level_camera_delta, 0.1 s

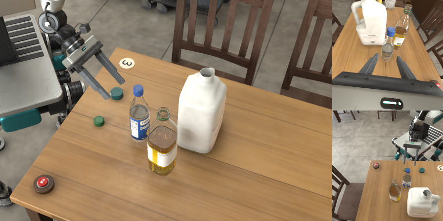R -147 1021 962, 65 65 -40, -52 0 -85, 68. Camera 1205, 1 76 65, 100 -2 0

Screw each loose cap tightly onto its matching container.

R461553509497490493500
